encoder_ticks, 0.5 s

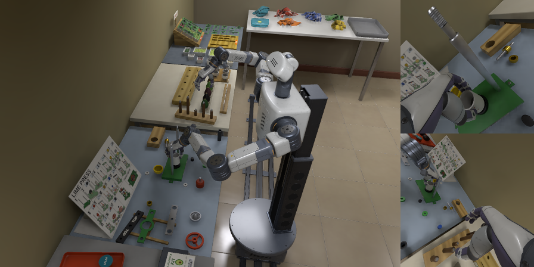R joints 95 106 -73 128 97 -71 8, 376 -415 1102, 0 0 -100, 97 26 0, 69, tips 15 5 124, 23 88 125, 7 89 125, -10 40 66, -21 39 59. L joints 71 12 -91 86 39 -65 65, 579 -78 850, 0 0 -100, -94 34 0, 40, tips 16 -16 124, 24 -71 125, 7 -72 125, -10 -43 56, -22 -42 51. Torso joints 696. Base. Camera 594 1297 2088, -9 -78 -62, -99 10 2
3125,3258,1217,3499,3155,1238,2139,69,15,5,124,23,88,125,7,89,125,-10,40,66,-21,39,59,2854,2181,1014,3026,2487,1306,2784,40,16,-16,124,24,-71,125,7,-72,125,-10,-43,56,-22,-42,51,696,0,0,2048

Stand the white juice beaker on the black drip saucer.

3126,3258,1217,3499,3155,1239,2139,69,15,5,124,23,88,125,7,89,125,-10,40,66,-21,39,59,2834,2179,1007,3017,2453,1319,2803,25,17,-37,120,23,-61,123,6,-62,122,-10,-43,56,-21,-42,51,696,0,0,2048
